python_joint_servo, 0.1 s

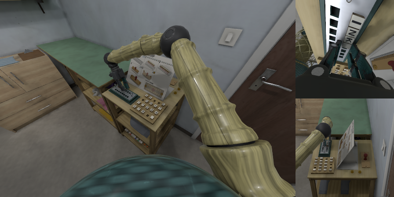R joints 113 -5 51 67 -47 -91 7, 770 128 54, -28 -31 -91, 74 -68 0, 29. Torso joints 514. Head -5 46. Camera 131 -7 564, 70 -6 -71, -8 -100 0
arm.servo_j([1.964, -0.081, 0.894, 1.174, -0.821, -1.582, 0.122])
arm.gripper.move(0.029)
torso.move(0.514)
head.move(-0.083, 0.795)

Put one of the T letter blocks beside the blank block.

arm.servo_j([1.979, -0.079, 0.897, 1.178, -0.812, -1.591, 0.121])
